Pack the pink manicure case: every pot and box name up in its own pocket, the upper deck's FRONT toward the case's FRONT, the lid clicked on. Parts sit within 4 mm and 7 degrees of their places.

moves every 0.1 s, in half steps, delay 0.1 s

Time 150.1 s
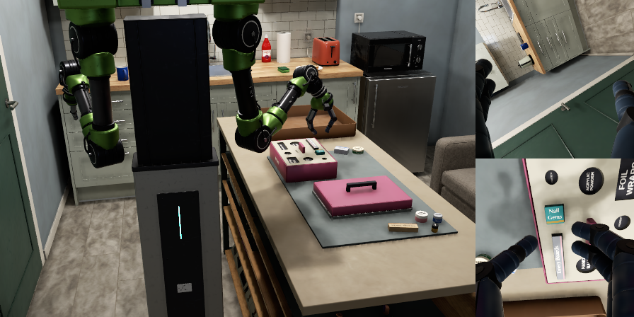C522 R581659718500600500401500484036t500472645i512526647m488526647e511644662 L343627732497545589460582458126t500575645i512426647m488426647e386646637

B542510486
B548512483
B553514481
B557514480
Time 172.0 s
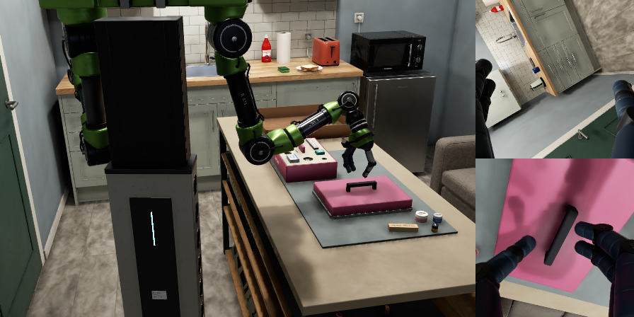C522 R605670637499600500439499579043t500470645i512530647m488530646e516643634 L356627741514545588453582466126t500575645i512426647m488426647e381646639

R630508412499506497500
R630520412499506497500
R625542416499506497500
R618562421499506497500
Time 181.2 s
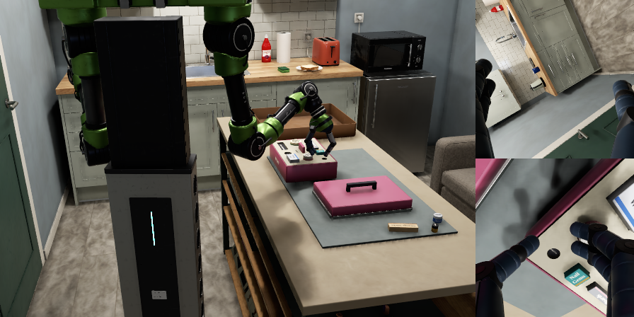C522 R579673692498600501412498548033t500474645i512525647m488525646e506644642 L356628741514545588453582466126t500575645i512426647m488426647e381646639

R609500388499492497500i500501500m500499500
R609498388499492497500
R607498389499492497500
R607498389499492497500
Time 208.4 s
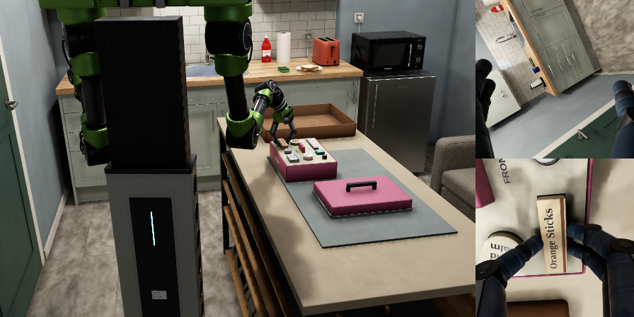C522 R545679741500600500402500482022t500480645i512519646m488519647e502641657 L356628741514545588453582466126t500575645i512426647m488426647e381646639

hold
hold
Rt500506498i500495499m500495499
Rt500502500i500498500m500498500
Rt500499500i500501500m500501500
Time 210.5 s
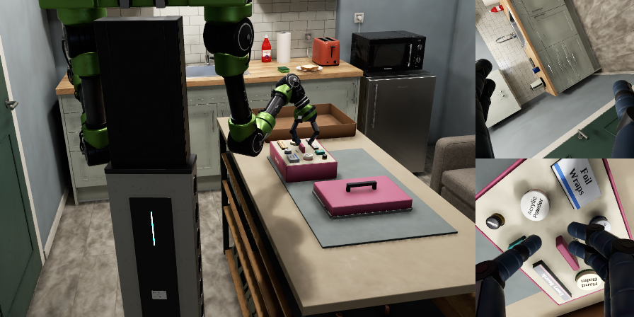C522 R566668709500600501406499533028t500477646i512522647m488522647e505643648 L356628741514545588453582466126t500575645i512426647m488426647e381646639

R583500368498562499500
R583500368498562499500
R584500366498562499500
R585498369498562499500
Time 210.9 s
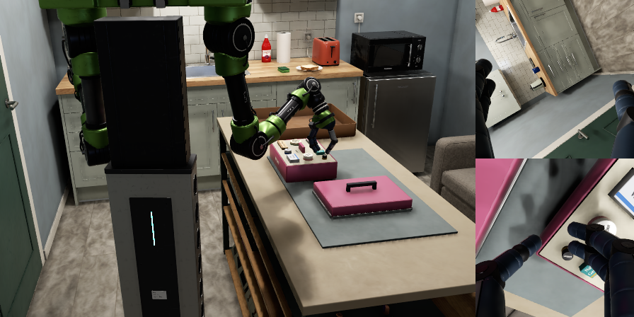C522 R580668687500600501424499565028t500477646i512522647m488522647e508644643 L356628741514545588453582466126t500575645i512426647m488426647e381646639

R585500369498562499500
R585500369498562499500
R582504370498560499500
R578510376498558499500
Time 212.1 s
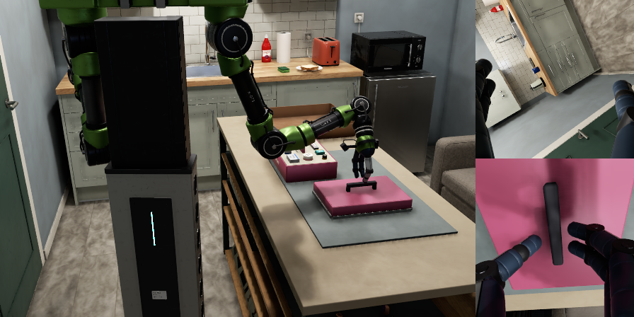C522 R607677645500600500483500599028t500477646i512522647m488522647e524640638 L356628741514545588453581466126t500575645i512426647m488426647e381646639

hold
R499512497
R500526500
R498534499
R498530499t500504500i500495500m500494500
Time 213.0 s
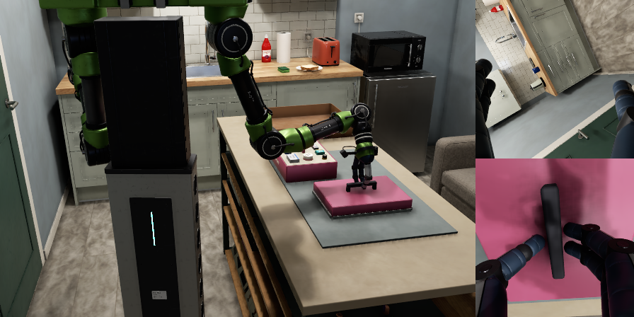C522 R607684645500600500483500599019t500481646i512517647m488517647e523641638 L356628741514545588453581466126t500575645i512426647m488426647e381646639

Rt500505500i500494500m500498499
Rt500501500i500499500
Rt500512495i500492497m500490496
Rt500523488i500483492m500481492
Rt500530482i500477488m500475488
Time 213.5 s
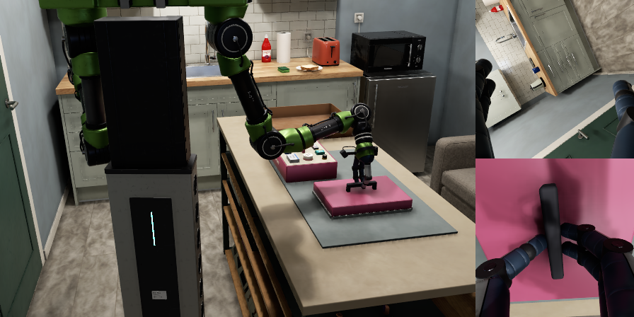C522 R607684645500600500483500599011t500485645i512513647m488513647e523641638 L356628741514545588453581466126t500575645i512426647m488426647e381646639

R498494499
R493480507500496500500i500477489m500475488
R485462521500488500500t500528484
R472432544501474498500i500476488
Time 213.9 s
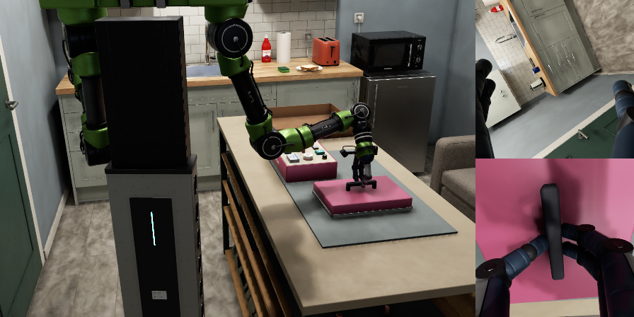C522 R607683646500600500482500598009t500487644i512513646m488513646e523641638 L356628741514545588453581466126t500575645i512426647m488426647e381646639

R460406565503462499500
R451388583503452499500
R445384591503446499500
R443392597501442498500
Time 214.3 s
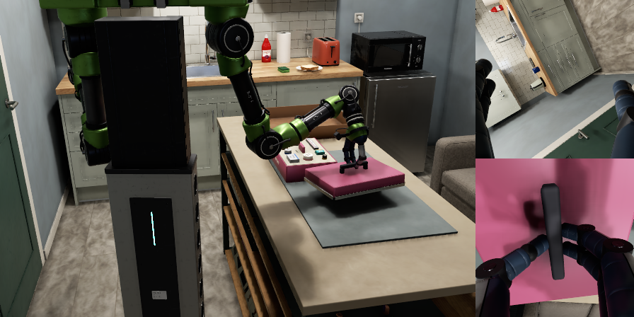C522 R601667658500600501460499592009t500487644i512513646m488513647e520641640 L356628741514545588453581466126t500575645i512426647m488426647e381646639

R441406600502440497500
R442434603502440501500
R440460605501440506500
R439482606500442507500
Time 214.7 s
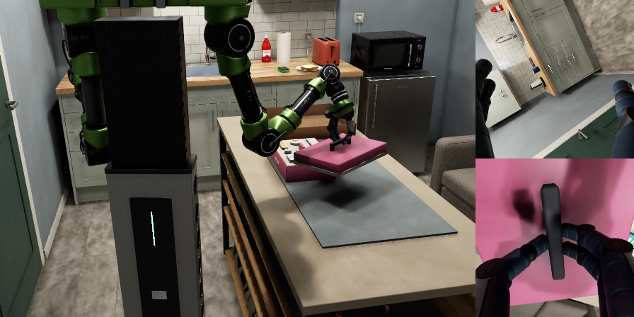C522 R591653675500600502431499572009t500487644i512513647m488513647e518641645 L356628741514545588453581466126t500575645i512426647m488426647e381646639

R439492606501440506500
R438496608502440504500
R439496606503438502500
R439496606503438502500t500527485m500474487
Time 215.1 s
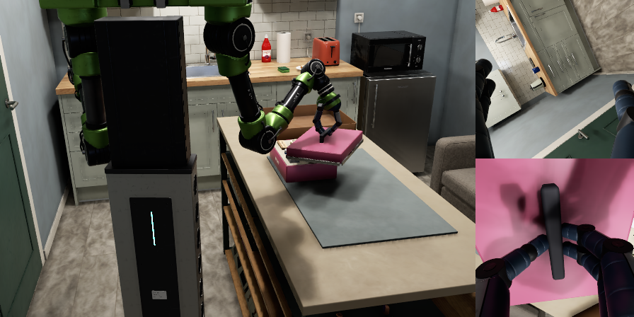C522 R581652694497600501410497543009t500487644i512513646m488513647e515641650 L356628741514545588453581466126t500575645i512426647m488426647e381646639

R439498606503438502500
R439508606502440504500
R442522603501442503500
R449544589501450503500
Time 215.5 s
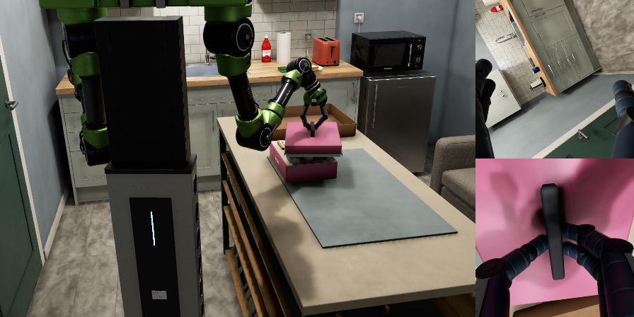C522 R571653713495600500400495507009t500487644i512513646m488513647e512640654 L356628741514545588453581466126t500575645i512426647m488426647e381646639

R460558569502460501500
R473556542502474501500
R486542520
R495522504
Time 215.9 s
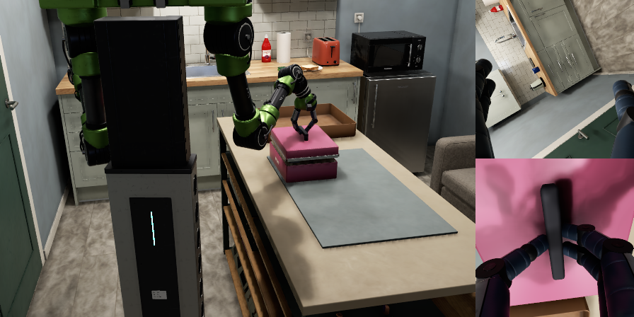C522 R564662725494600498401494484009t500487644i512513646m488513647e510640656 L356628741514545588453581466126t500575645i512426647m488426647e381646639

hold
hold
hold
R500500500502498501500
R500502500
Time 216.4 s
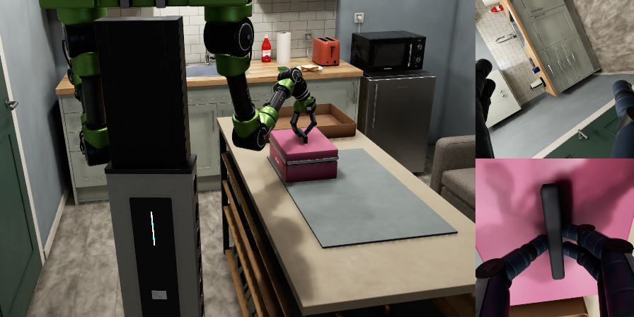C522 R564664726494600499402494484009t500487644i512513646m488513647e509641655 L356628741514545588453581466126t500575645i512426647m488426647e381646639

R501506498
R499508497502500501500t500526486i500475487
R499508497
R499508497
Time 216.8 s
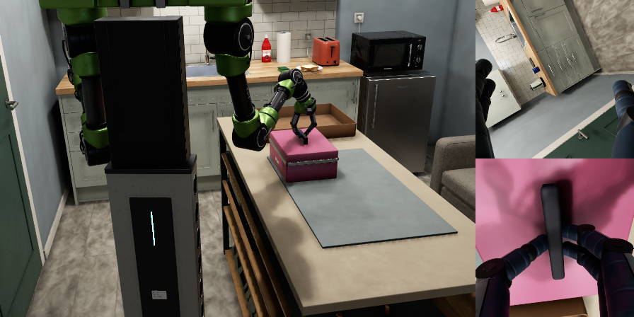C522 R564665726493600499402493483009t500487644i512513646m488513647e509641655 L356628741514545588453581466126t500575645i512426647m488426647e381646639

R499506497
hold
hold
hold
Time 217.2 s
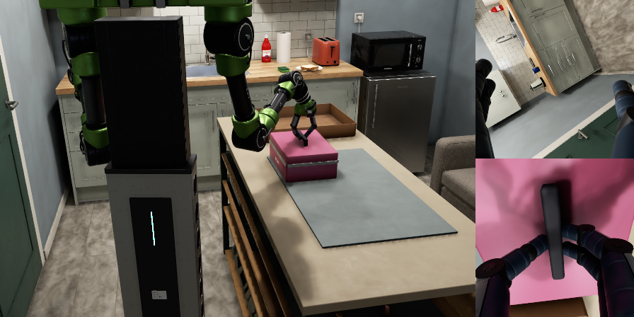C522 R564667726493600500402493483009t500487644i512513646m488513647e509641654 L356628741514545588453581466126t500575645i512426647m488426647e381646639

R498500499
R498506499
R498514499
R499522497
R499530497
R499534497
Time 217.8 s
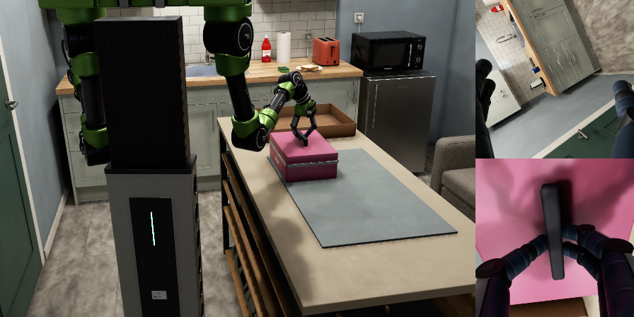C522 R564667726493600500402494483009t500487644i512513646m488513646e509641654 L356628741514545588453582466126t500575645i512426647m488426647e381646639

R499536497t500527484i500477489m500475488
R499534497
hold
R499528497
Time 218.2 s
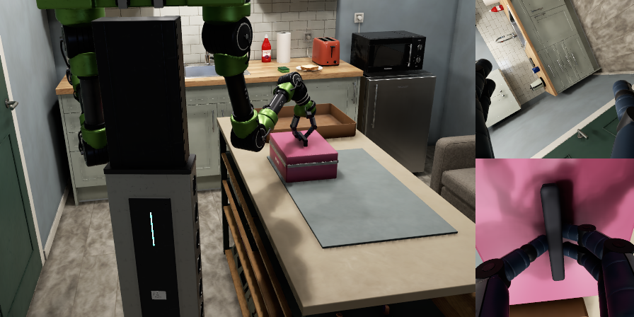C522 R564668726494600501402494483009t500487643i512513646m488513646e508641654 L355628740515545588453582466126t500575645i512426647m488426647e381646639

R499516497
R499502497
R499494497
R499486497
R499486497
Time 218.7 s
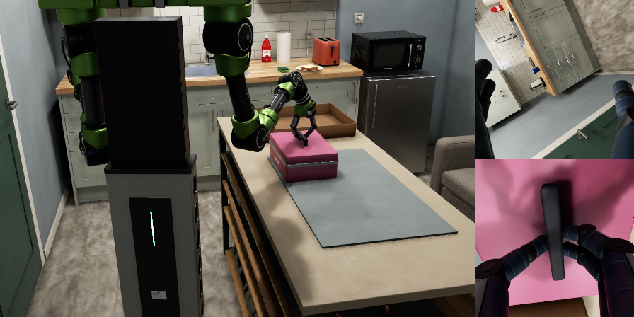C522 R564668726493600500402493483009t500487643i512513646m488513646e509641654 L356628741514545588453582466126t500575645i512426647m488426647e381646639

hold
hold
hold
hold
R498490499t500521490i500482492m500481492
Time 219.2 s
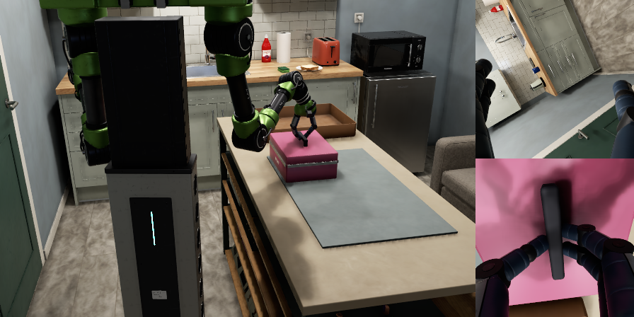C522 R564667726493600500402493483009t500486643i512513646m488513647e508641654 L356627741514545588453581466126t500575645i512426647m488426647e381646639

Rt500508497i500494498m500493498
Rt500499500i500501500m500501500
Rt500498500i500502500m500502500
Rt500497499i500503499m500503499
Rt500497499m500502499
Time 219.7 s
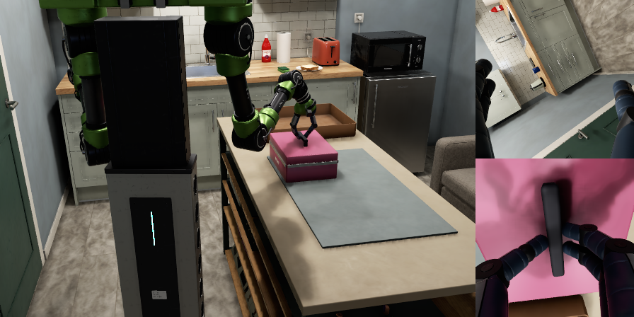C522 R564666726493600500402493483014t500484644i512516647m488516647e509641654 L356627741514545588453582466126t500575645i512426647m488426647e381646639

Rt500498500i500502500
Ri500503500m500504500
R499498497t500498501
R499486497t500498501i500502500
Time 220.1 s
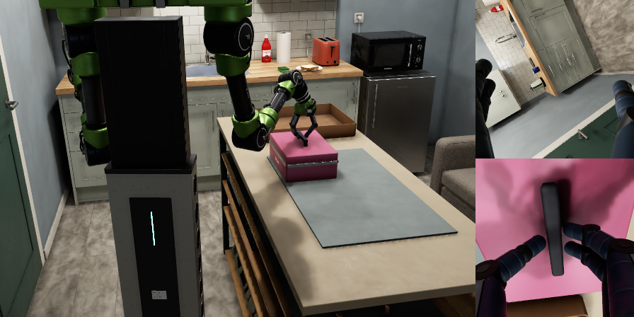C522 R564666726493600500402493483019t500482644i512518646m488518646e509641654 L356628741514545588453581466126t500575645i512426647m488426647e381646639

R498470496t500498501
R497450493t500498501
R492432487i500501500
R484424477
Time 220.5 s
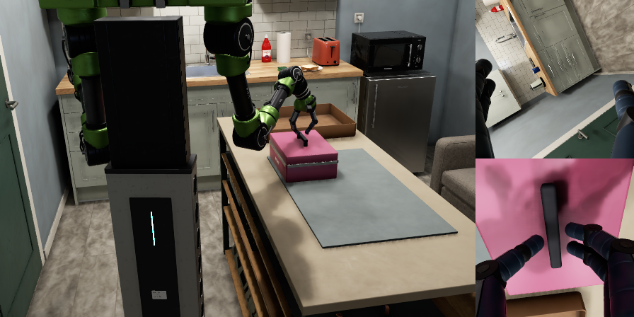C522 R564661725493600500402493483023t500479645i512520646m488520647e509641655 L356628741514545588453582466126t500575645i512426647m488426647e381646639

R474424463
R468436454
R465448452
R473466462
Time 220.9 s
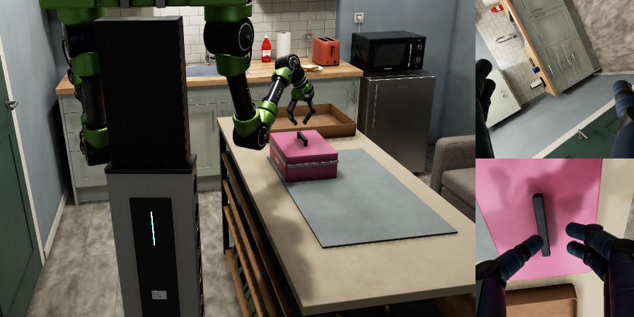C522 R560649720493600500402493483024t500479645i512520646m488520647e509640656 L356628741514545588453581466126t500575645i512426647m488426647e381646639

R484480474
R492490487
hold
hold
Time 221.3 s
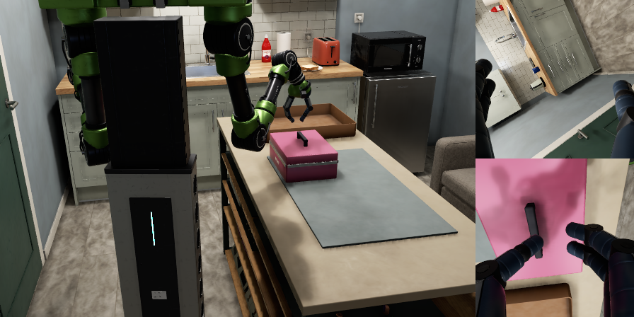C522 R557645716493600500402493483024t500479645i512520646m488520647e508641654 L356628741514545588453582466126t500575645i512426647m488426647e381646639

hold
hold
hold
hold
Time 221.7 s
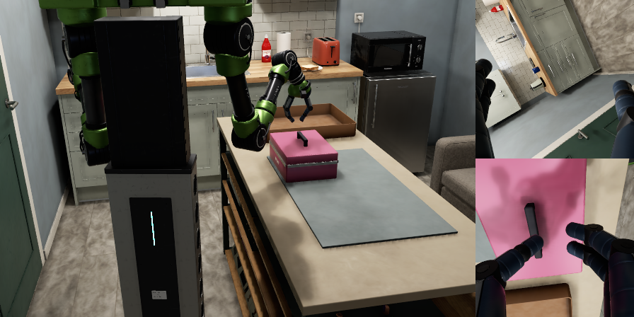C522 R557645716493600500402493483024t500479645i512520646m488520647e508641654 L356628741514545588453582466126t500575645i512426647m488426647e381646639

hold
hold
hold
hold
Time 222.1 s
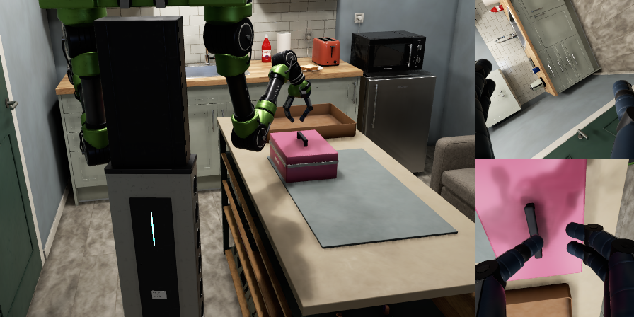C522 R557645716493600500402493483024t500479645i512520646m488520647e508641654 L356628741514545588453582466126t500575645i512426647m488426647e381646639

done
